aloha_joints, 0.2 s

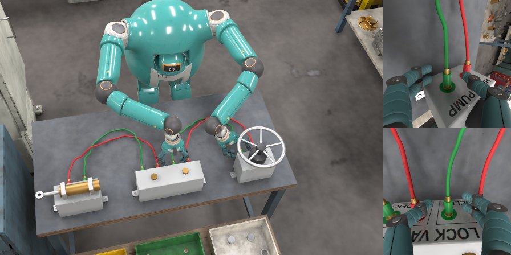R joints 103 41 -76 73 88 -84 -35, 597 -82 73, 12 1 -99, -1 100 1, 56, tips 0 -37 146, 12 36 147, -12 36 147. L joints 111 39 -98 72 80 -98 -40, 595 216 70, 11 58 -80, 6 80 59, 57, tips 0 38 146, 12 -37 147, -12 -36 146. Torso joints 448. Base. Camera 1471 -299 1681, -53 17 -83, 22 97 6
[1.938, 0.676, -1.713, 1.258, 1.399, -1.707, -0.704, 0.45, 0.000, 0.038, 0.146, 0.012, -0.037, 0.147, -0.012, -0.036, 0.146, 1.801, 0.711, -1.323, 1.282, 1.541, -1.463, -0.618, 0.45, 0.000, -0.037, 0.146, 0.012, 0.036, 0.147, -0.012, 0.036, 0.147, 0.448, 0.000, 0.000, 0.000]

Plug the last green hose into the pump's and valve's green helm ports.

[1.973, 0.728, -1.678, 1.371, 1.433, -1.749, -0.644, 0.45, 0.000, 0.038, 0.145, 0.012, -0.037, 0.146, -0.012, -0.037, 0.146, 1.827, 0.761, -1.300, 1.386, 1.562, -1.506, -0.557, 0.45, 0.000, -0.038, 0.146, 0.012, 0.036, 0.147, -0.012, 0.037, 0.147, 0.448, 0.000, 0.000, 0.000]
